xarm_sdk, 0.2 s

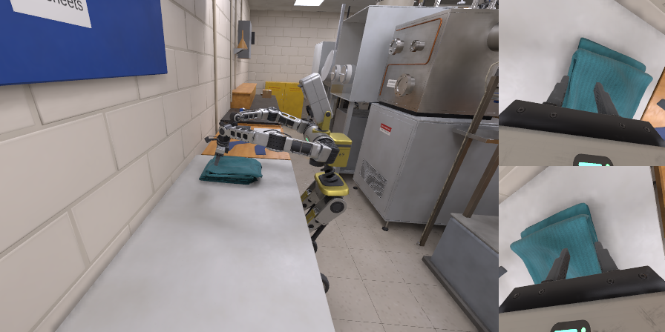R 630 -133 993, 31 18 -93, -12 -97 -23, 48. L 640 125 993, 29 -21 -93, 4 -97 23, 48. Base. Camera 414 1322 1501, 3 -91 -41, -100 -5 4
right.set_servo_cartesian([630.5, -133.5, 993.2, -166.2, -15.8, -11.1])
right.set_gripper_position(371)
left.set_servo_cartesian([640.4, 125.3, 993.4, 166.2, -15.8, 6.0])
left.set_gripper_position(371)
base.move(0.0, 0.0, 0.0)

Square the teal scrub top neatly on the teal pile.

right.set_servo_cartesian([643.8, -134.1, 991.0, -167.2, -16.3, -8.0])
left.set_servo_cartesian([654.7, 126.1, 991.0, 167.0, -16.6, 3.2])
base.move(-0.1, -0.1, 0.0)
